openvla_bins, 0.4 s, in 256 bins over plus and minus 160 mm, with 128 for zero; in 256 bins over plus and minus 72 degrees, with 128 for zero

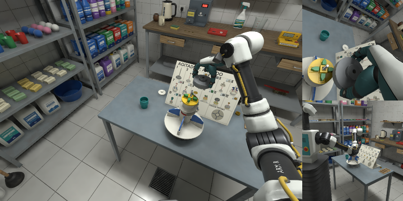R 235 -93 655, 0 72 69, -54 -59 61, 75, tips 16 3 125, 24 93 126, 6 93 125, -10 42 56, -22 41 51. Base. Head -18 42. Camera 733, 1 -72 -70

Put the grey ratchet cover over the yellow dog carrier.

100 149 122 127 127 128 160 128 128 128 128 128 128 128 128 128 128 128 128 128 128 128 128 128 128 128 128
